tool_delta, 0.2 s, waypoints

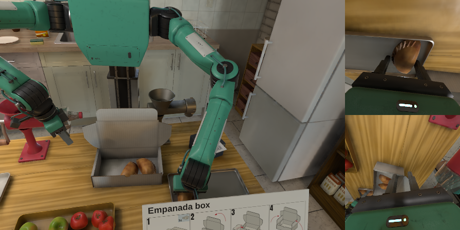R -346 553 611, 24 95 18, -59 0 81, 30. L 97 698 511, -1 93 37, -100 0 -3, 69. Base. Camera 717, 4 57 82, 100 -7 0

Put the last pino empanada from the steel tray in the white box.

R500499500500500500500 L500500504499500500500 B500500500
